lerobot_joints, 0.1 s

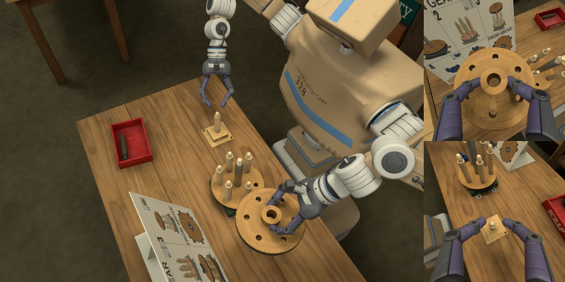R joints 142 55 -123 135 -38 10 -154, 372 -160 167, 31 56 -77, 87 -49 0, 29, tips 0 -23 146, 0 23 147. L joints 150 58 -114 118 -66 16 -140, 448 293 253, 55 -27 -79, -44 -90 0, 41, tips 0 29 145, 0 -29 146. Torso joints 385. Base. Camera 719 543 1044, -25 -53 -81, -89 45 -2
{"right_j1.pos": 141.9, "right_j2.pos": 54.9, "right_j3.pos": -123.2, "right_j4.pos": 134.9, "right_j5.pos": -38.0, "right_j6.pos": 9.7, "right_j7.pos": -153.8, "right_grip.pos": 23, "right_thumb_x.pos": 0.0, "right_thumb_y.pos": -23.1, "right_thumb_z.pos": 146.0, "right_index_x.pos": 0.0, "right_index_y.pos": 22.5, "right_index_z.pos": 146.7, "left_j1.pos": 150.4, "left_j2.pos": 58.5, "left_j3.pos": -114.2, "left_j4.pos": 118.3, "left_j5.pos": -66.1, "left_j6.pos": 15.6, "left_j7.pos": -140.3, "left_grip.pos": 33, "left_thumb_x.pos": 0.0, "left_thumb_y.pos": 28.5, "left_thumb_z.pos": 145.4, "left_index_x.pos": 0.0, "left_index_y.pos": -29.3, "left_index_z.pos": 145.9, "t1.pos": 384.6, "forward.pos": 0.0, "left.pos": 0.0, "turn_left.pos": 0.0}

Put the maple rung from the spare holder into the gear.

{"right_j1.pos": 141.7, "right_j2.pos": 55.4, "right_j3.pos": -123.3, "right_j4.pos": 135.0, "right_j5.pos": -38.0, "right_j6.pos": 10.4, "right_j7.pos": -155.2, "right_grip.pos": 23, "right_thumb_x.pos": 0.0, "right_thumb_y.pos": -23.2, "right_thumb_z.pos": 146.0, "right_index_x.pos": 0.0, "right_index_y.pos": 22.6, "right_index_z.pos": 146.7, "left_j1.pos": 150.5, "left_j2.pos": 58.5, "left_j3.pos": -114.1, "left_j4.pos": 118.2, "left_j5.pos": -66.2, "left_j6.pos": 15.7, "left_j7.pos": -140.2, "left_grip.pos": 21, "left_thumb_x.pos": 0.0, "left_thumb_y.pos": 0.0, "left_thumb_z.pos": 134.4, "left_index_x.pos": 0.0, "left_index_y.pos": 10.7, "left_index_z.pos": 128.0, "t1.pos": 384.6, "forward.pos": 0.0, "left.pos": 0.0, "turn_left.pos": 0.0}
